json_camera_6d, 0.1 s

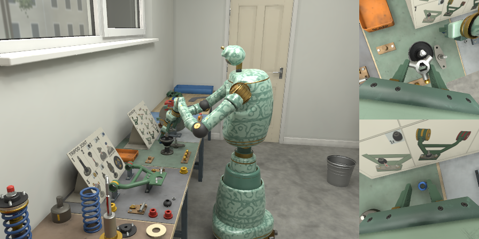R -146 149 2286, -43 85 32, 17 -28 95, 40. L -61 65 2036, -30 81 51, 64 -22 73, 50. Base. Camera 838, 0 -96 -29
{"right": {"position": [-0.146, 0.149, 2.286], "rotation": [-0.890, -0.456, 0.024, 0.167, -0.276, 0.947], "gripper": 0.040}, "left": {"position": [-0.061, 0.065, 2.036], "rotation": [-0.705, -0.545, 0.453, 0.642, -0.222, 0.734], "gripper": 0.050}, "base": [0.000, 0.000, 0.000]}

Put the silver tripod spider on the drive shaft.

{"right": {"position": [-0.146, 0.149, 2.285], "rotation": [-0.890, -0.456, 0.023, 0.167, -0.276, 0.947], "gripper": 0.040}, "left": {"position": [-0.068, 0.062, 2.042], "rotation": [-0.706, -0.545, 0.452, 0.642, -0.222, 0.734], "gripper": 0.038}, "base": [0.000, 0.000, 0.000]}
